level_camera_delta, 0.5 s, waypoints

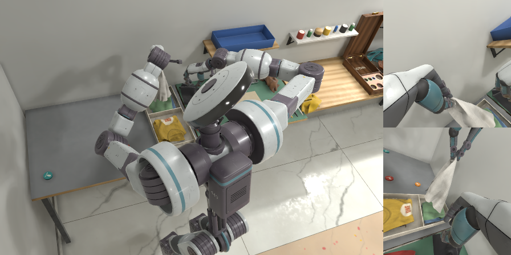R 146 1314 1341, -1 100 1, -92 -1 38, 25, tips 21 35 153, 30 80 154, 6 81 154. L -58 1165 1314, -6 97 25, 20 25 -95, 0, tips 21 -47 154, 30 -64 155, 6 -60 153. Base. Camera 1531, 8 78 61, 99 -10 0

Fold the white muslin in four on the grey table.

R500500500500500500499t500500500i500500500m500500500 L481433480509495502500t504466485i498524489m501508496 B500500500
